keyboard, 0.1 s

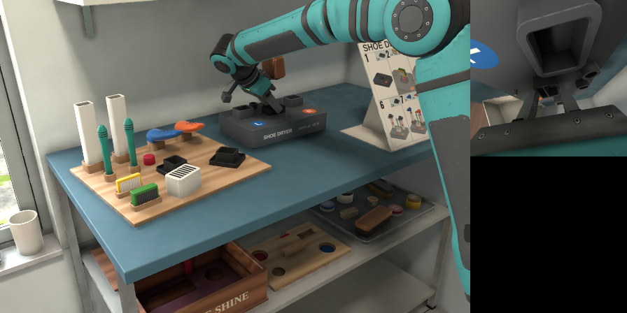R 100 391 1210, 55 77 34, -52 -1 85, 39. Camera 471, -1 41 91, 100 3 0

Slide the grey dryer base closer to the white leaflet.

> d2 s3 x10
